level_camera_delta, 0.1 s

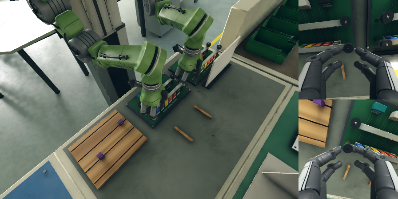R -19 531 319, 0 100 0, 42 0 91, 30, tips 19 -23 147, 18 23 147, -18 22 146, -18 -23 146. L 127 532 467, 0 100 0, 78 0 63, 30, tips 18 23 147, 18 -23 147, -18 -22 147, -18 22 147. Base. Camera 1492, -6 82 57, 100 7 0

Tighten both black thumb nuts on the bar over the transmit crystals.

R501501508500441500501t500500500i500501500m500500500r500500500 L506500507500440500501t500500500i500501500m500499500r500500500 B500500500
